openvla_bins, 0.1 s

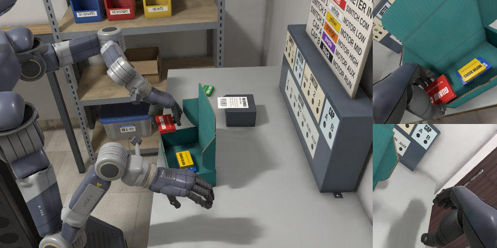R 16 194 866, 38 74 56, 92 -30 -24, 70, tips 15 4 124, 21 89 125, 4 89 126, -12 90 122, -28 92 108. L -72 -2 1150, 4 79 61, -98 15 -13, 56, tips 16 -17 124, 21 -94 128, 4 -81 126, -13 -83 121, -27 -90 109. Base. Camera 1614, -4 -79 -61

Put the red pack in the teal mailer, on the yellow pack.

128 128 128 128 128 128 185 128 128 128 128 128 128 128 128 128 128 128 128 128 128 128 134 139 118 128 128 128 107 128 128 128 128 128 128 128 128 128 128 128 128 128 128 128 128 128 128
